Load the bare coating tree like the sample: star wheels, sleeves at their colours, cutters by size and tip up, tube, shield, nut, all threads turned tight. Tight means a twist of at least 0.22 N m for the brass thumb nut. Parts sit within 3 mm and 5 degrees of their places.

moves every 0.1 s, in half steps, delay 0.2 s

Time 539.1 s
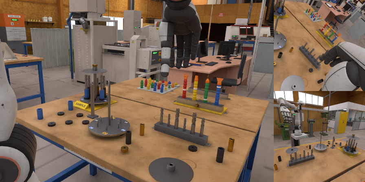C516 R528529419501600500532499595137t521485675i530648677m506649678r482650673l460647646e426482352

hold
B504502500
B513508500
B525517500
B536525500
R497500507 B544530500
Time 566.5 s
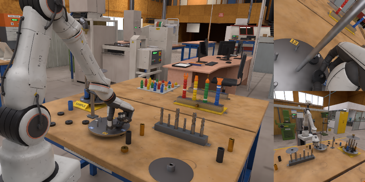C516 R482627511500600500569500572019t524539654i525593656m509564589r485560580l469559572e431485422

hold
R500500500
hold
hold
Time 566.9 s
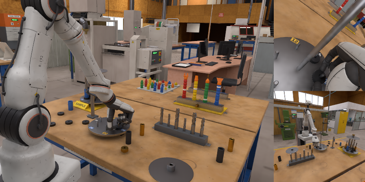C516 R482629511500600500569500572019t524539654i525593656m509564589r485560580l469559572e432486423

Rt501507498i500494498
R498498499t500501500i500499500
R500496497t500499500i500501500
R501492498t500498500i500501500
R501478498t500498500i500502500
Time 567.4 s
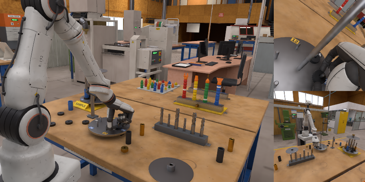C516 R482629511500600500569500572020t524538654i524594656m509564589r485560580l469559572e432486423

R500462500t500497500i500502500
R498456499500504500500t500496500i500504500m500499504r500499502l500499502
R494458495500512500500m500499508r501496505l501496504
R477450484500522500500i499503500m500499508r500498508l500499506
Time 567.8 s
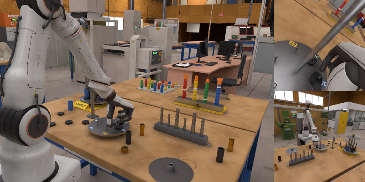C516 R482624511500600500570500572023t524536654i524596656m509564589r485560580l469559572e430485420

R454438474500528500500m500500509l501499504
R424440460499526502500m500499508r500500503l500501505
R404454454497522500500m500499507r500500503l500501504
R393478461497518500500r500500503l500500502
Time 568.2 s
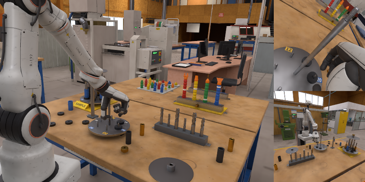C516 R475611507500600501581499559028t524533654i523600656m509563600r486558588l469557578e423482409

R389500478499514502500r500500503l501500502
R397528510498514503500r500500503
R402544542498516503500r500500503l501499502
R413538571498512503500
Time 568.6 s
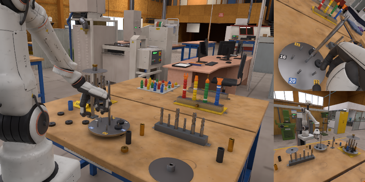C516 R451607500501600502588498547027t524533654i523600656m509562605r486557591l469557582e419481396

R422522588498508503500
R444518596l501499501
R464528599500502503500
R488552595502502501500
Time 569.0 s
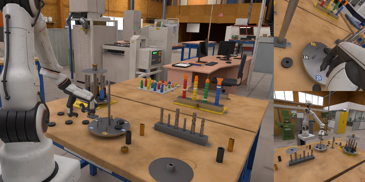C516 R433614516501600500592499539027t524533654i523600656m509562605r486557593l470556584e417483416

R504570588502504501500
R513566567
R512550546504502501500
R509526520
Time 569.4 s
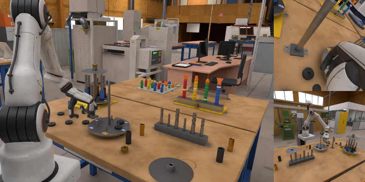C516 R431627535500600498593501537027t524533654i523600656m509562605r486557594l470555584e413492440

hold
hold
R501498498
Rt499499500i500501500
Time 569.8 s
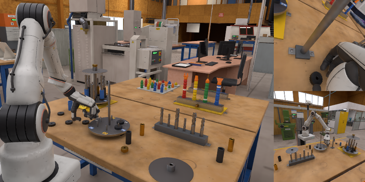C516 R432632540500600499593500536027t524533654i523600656m509562605r486557594l470555584e413496448

R501502498
R503506500
R503508500
R501508498
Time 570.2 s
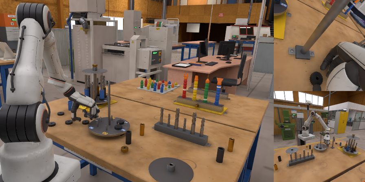C516 R432632540500600500593500536028t523532654i523601656m509562605r486557594l470555584e412497448

R502508497
R502508497
R501506498
R501506498
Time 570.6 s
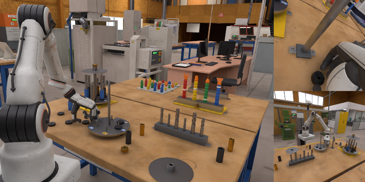C516 R432635540500600500593500536028t523532654i523601656m509562605r486557594l470555584e412498449

R500508497
R500508497
hold
R501498498i500500501
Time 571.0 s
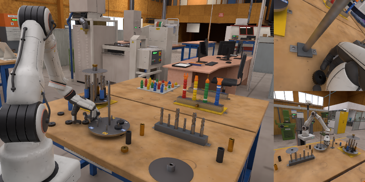C516 R432636540500600500593500536028t523532654i523601656m509562605r486557594l470555584e412498450

hold
Ri500500501
hold
R500498497
hold
Rt501507500i500495500
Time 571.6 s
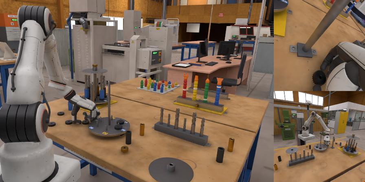C516 R432636540500600500593500536028t523532654i523601656m509562605r486557594l470555584e412498451

hold
Rt501506500i501495500
Rt500501500i501495500
Rt500497500
Rt500501499i500497499m500500499r500500499l500500499
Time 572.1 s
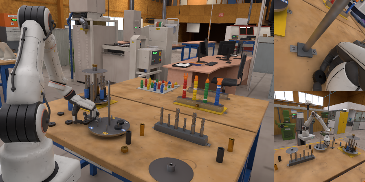C516 R432636540500600500593500536020t524538654i524596656m509562605r486557594l470555584e412498450

Rt501507498i501495498m500500496r500500496l500500497
Rt501512496i501492496m500499495l501500496
Rt501510497m500500495r500500496l501501496
Rt501511497i502490496m500500495r500500496l501501496
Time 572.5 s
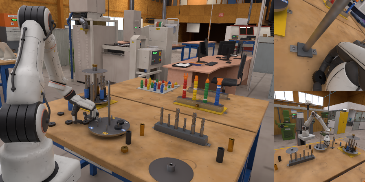C516 R432636540500600500593500536018t524538654i525593656m509562603r486557591l470556582e412498450

Rm500500496r500500496
Rm500500496r500501496l500501497
R502490497m500500496r500501496l500501497
R502478497500502500500m500500496r500501496l500501497
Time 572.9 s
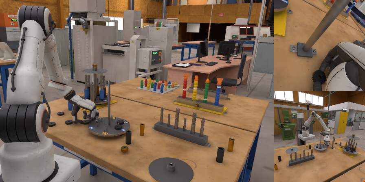C516 R432636540500600500593500536017t524539654i525593656m509561597r486557586l470557578e412498451

R503460490500510500500m500501496r500501496l500501497
R503444480500520500500
R508432458500530500500m500502498r499502498l500501498
R515428430500540500500
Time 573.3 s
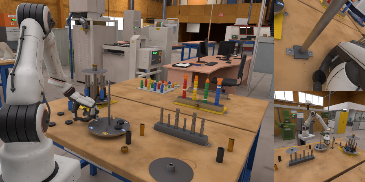C516 R432630539500600500595500531017t524539654i525593656m509562591r486558581l469558574e412497448

R526436410500542500500
R535454402499538502500m500501499r500502499
R553474404497532500500
R576492415497524500500
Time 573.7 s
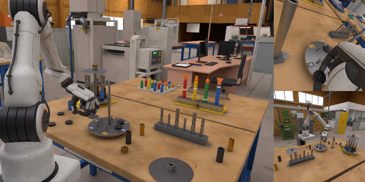C516 R436617523500600501600500503018t525539654i525593656m509564590r486560580l469559572e414490436

R593506431497520500500
R604514450496518499500
R592518468497518498500
R568520485500516497500
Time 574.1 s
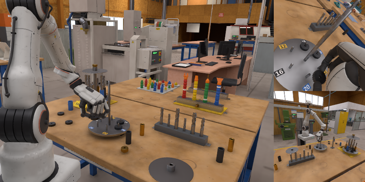C516 R453616507499600501599501485018t525539654i525593656m509564589r486561579l469559572e419486426

R541516494500510497500
hold
hold
hold
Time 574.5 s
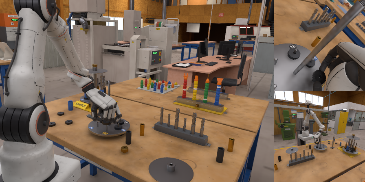C516 R466620504499600500597501476018t525540654i525593656m509564589r486561579l469559572e423487429

hold
R501502496
R501504496
R502506497
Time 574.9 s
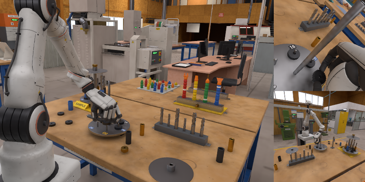C516 R466620504500600500597500476018t525539654i525593656m509564589r486561579l469559572e423487429

R501508498
R501508498
R501508498
R501508498
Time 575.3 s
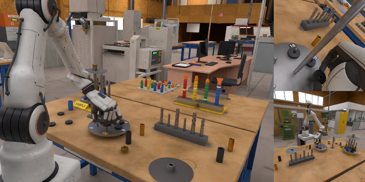C516 R466622504500600500597500476018t525539654i525593656m509564589r486561579l469559572e423487430

R500508497
R498508499
R500508500
R500508500
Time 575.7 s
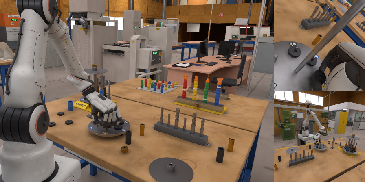C516 R466624504500600500597500476018t525539654i525593656m509564589r486561579l469559572e423488432

R501508498
R500508497
R500508497
R501510498
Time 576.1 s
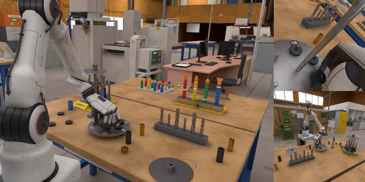C516 R466626504500600500597500476018t525540654i525593656m509564589r486561579l469559572e423489434

R501510498
R501508498
R500504497
hold
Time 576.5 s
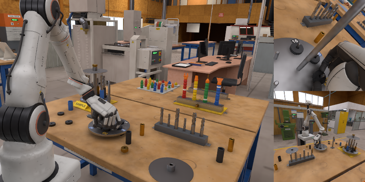C516 R466628504500600500597500476018t525540654i525593656m509564589r486561579l469559572e424489435

hold
Rt501508498i501492497
Rt500503499i500497499
R501498498t500499500i500501500
R500494500t500499500i500501500
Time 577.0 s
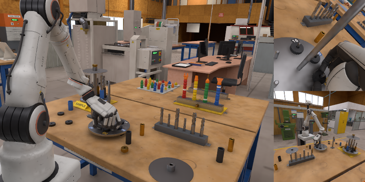C516 R466629504500600500597500476019t525539654i525593656m509564589r486561579l469559572e424490436

R500480500t500498500i500502500
R498462499t500498500i500502500
R496452499500498500500t499496500i499505500m500499502r500499502l500499502
R486452502500496500500t499496500m500499508r500500505
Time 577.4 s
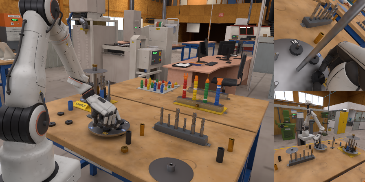C516 R466626504500600500597500476022t525537654i525596656m509564589r486561579l469559572e423489434

R459454513500496500500m500499508r500498505l501497507
R429460525500494500500m500500509r500495506l501499505
R408474539m500499508r500497506l502497505
R399486550499496502500m500499507r500498505l501498504
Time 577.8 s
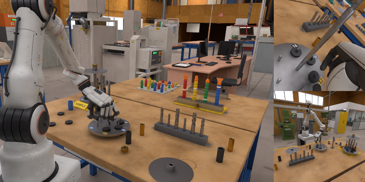C516 R460616506500600501598500479027t524533654i524600656m509563597r486559585l469556577e421486428

R398498560l501499504
R405508567499498502500r500500503
R412514575l500501502
R414518582500498503500r500501502l500501502
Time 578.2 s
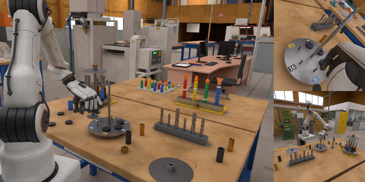C516 R438613518501600500598499481027t524533654i524600656m509562605r486556591l470555582e415488433

R418522586500496503500r500501502
R423526587
R426528586
R424530588503498502500
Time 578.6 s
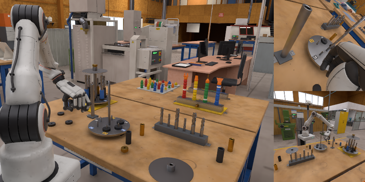C516 R420617536501600499598499483027t524533654i524600656m509562605r486557594l470556585e407498449

R424532582503496502500
R422532578503494502500
R420536574503492502500
R424538570503488502500
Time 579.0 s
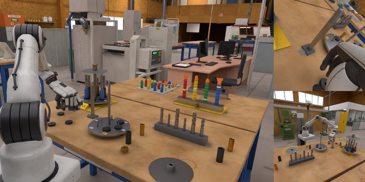C516 R403624554501600499599499484027t524533654i524600656m509562605r486557594l470556585e398514464

R441532555503488502500
R460522537503490502500
R481510518
R495502506
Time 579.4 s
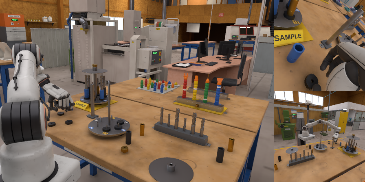C516 R389631567501600498600499491027t524533654i524600656m509562605r486557594l470556585e390532474

hold
hold
hold
hold
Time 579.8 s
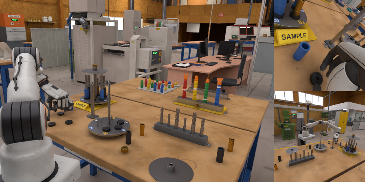C516 R386632569500600500600500493027t524533654i524600656m509562605r486557594l470556585e389536475

R502498497
hold
hold
hold
R501500498t500499500i500501500
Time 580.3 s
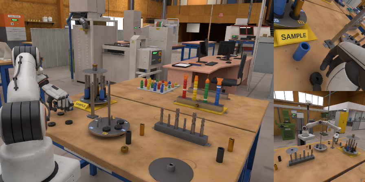C516 R386632569500600500600500493027t524533654i524600656m509562605r486557594l470556585e389535475

R502504497
R502506497
R502506497
R501508496
R500508497
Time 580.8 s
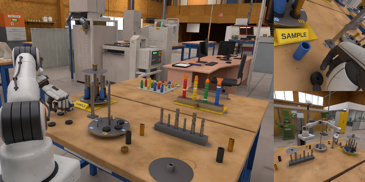C516 R387633569500600500600500493028t524532654i524601656m509562605r486557594l470556585e389535475

R500506497
R501506498
R501506498
R501508498
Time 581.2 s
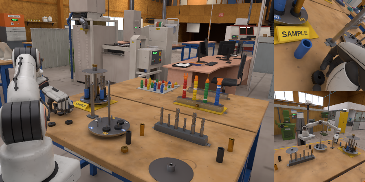C516 R386635569500600500600500493028t524532654i524601656m509562605r486557594l470556585e389536475

hold
R501496498
hold
Ri499500501
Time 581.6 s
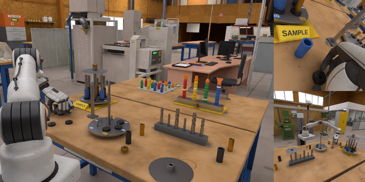C516 R386637569500600500600500493028t524532654i524601656m509562605r486557594l470556585e389537475

R501498496
hold
hold
Rt500506500i500496500
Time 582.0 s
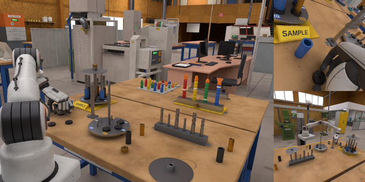C516 R386636569500600500600500493028t524532654i523601656m509562605r486557594l470556585e389537475

Rt501507501i501495500
Ri501495500
Rt500503500i500495500
Rt500498500i500499500
Rt500502498i501496498m500500498r500500498l500500498
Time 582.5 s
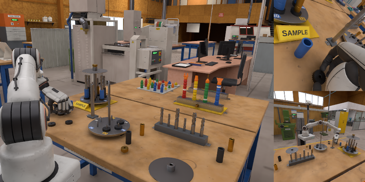C516 R386636569500600500600500493020t524538655i524596656m509562605r486557594l470556585e389537475

Rt500507497i501492497m500499495r500500496l501500496
Rt501510496i502490496r500500496
Rt501509497i501492497m500500495r500500496l501501496
Rt501511497i501490497m500500495r499500496l501501496
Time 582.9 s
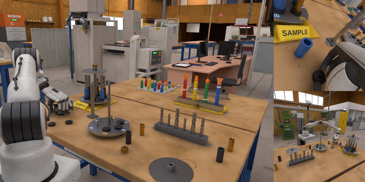C516 R386637569500600500600500493019t524538654i524594656m509562603r486557592l470556583e389537475

Rr499500496
Rt501511497m500500496r500501496l500501497
R501494498m500500496r500501496l500501497
R501482498501502498500
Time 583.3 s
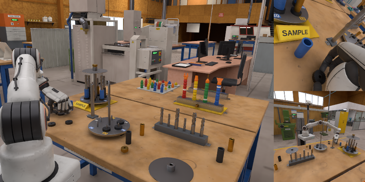C516 R386636569500600500600500493017t524539654i524593656m509561596r486557586l470557578e389537475

R507468495501506498500i502490496m500501496r500501497l500501497
R517456485500518500500
R535450472500530500500t502511496m500502498r499502498l500501498
R562450452500540500500
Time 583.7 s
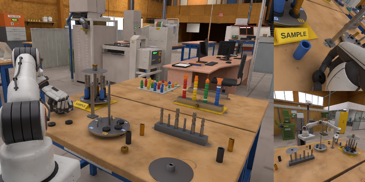C516 R387633569500600500600500491018t524539655i524593656m509562592r486558582l469558575e389536475

R581454434500546500500
R591464424497548500500m500501499r500502498
R595470420497546500500
R593478419497546500500
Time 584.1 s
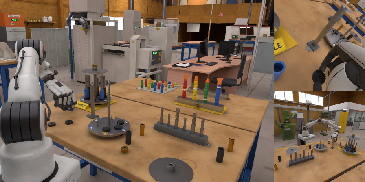C516 R399623560500600501593500464018t524539655i525593656m509564590r486560580l469559573e395526472

R592480414498546499500
R591486412497548498500
R592490410496548499500
R594494414496544499500
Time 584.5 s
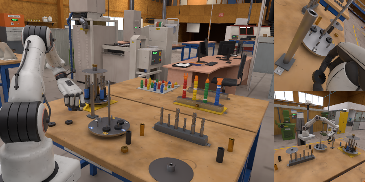C516 R418618543499600502576502435019t524539655i525593656m509564589r486561579l469559572e407513466

R593496419496540499500
R594504421496540499500
R585508432498538499500
R564510449498530499500
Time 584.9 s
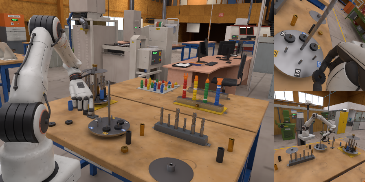C516 R438617525500600501550501413019t524539655i525593656m509564589r486561579l469559572e418505459

R540510466497522500500
R519506482
hold
hold
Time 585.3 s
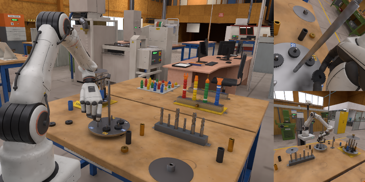C516 R453619515499600501529501404019t524539655i525593656m509564589r486561579l469559572e426502456

hold
hold
R500500497
R498502496
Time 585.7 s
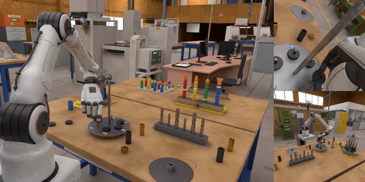C516 R453620514500600500528500404019t524539655i525593656m509564589r486561579l469559572e427503456

R498504496
R500506497
R501508498
R501510498
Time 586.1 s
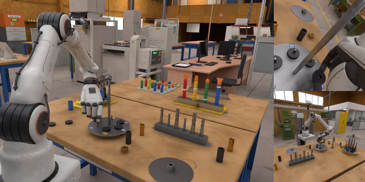C516 R453621514500600500528500404019t524539655i525593656m509564589r486561579l469559572e427503456

R501508498
R502508497
R501508498
R501508498
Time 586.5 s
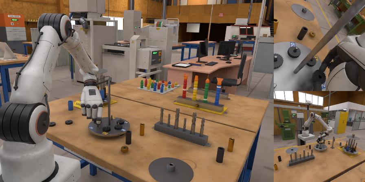C516 R453623514500600500528500404019t524539654i525593656m509564589r486561579l469559572e427504457

R501508498
R501508498
R501508498
R501508498
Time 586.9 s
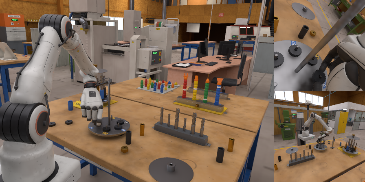C516 R453625514500600500528500404019t524539654i525593656m509564589r486561579l469559572e427504458

R501508498
R501508498
R501508498
R501508498
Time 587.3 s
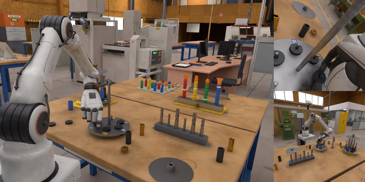C516 R453628514500600500528500404019t524539654i525593656m509564589r486561579l469559572e427505459

hold
hold
Rt503510497i501491497
Rt501505499i500496499
R501496498t500499500i501500500
